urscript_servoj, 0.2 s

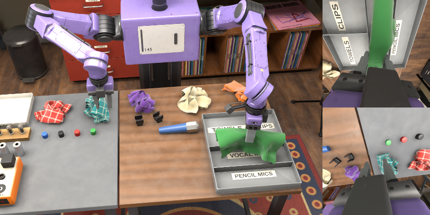R joints 148 55 42 118 -32 -97 76, 421 -249 132, 0 0 -100, 1 -100 0, 39. L joints 133 15 16 65 1 -84 110, 616 277 127, 4 0 -100, 98 -21 4, 43. Torso joints 615. Base. Camera 1461 -80 1177, -69 4 -72, 8 100 -2
servoj([2.5851, 0.9654, 0.7338, 2.0516, -0.5596, -1.7005, 1.3216]) # right
rq_move(149) # right
servoj([2.3250, 0.2605, 0.2860, 1.1314, 0.0153, -1.4582, 1.9206]) # left
rq_move(139) # left
set_torso([0.615])
set_base([0.000, 0.000, 0.0000])

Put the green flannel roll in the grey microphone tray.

servoj([2.5860, 0.9666, 0.7334, 2.0525, -0.5600, -1.7009, 1.3217]) # right
servoj([2.3253, 0.2491, 0.2417, 1.1357, 0.0329, -1.4216, 2.0259]) # left
rq_move(146) # left
set_base([0.000, 0.000, -0.0001])
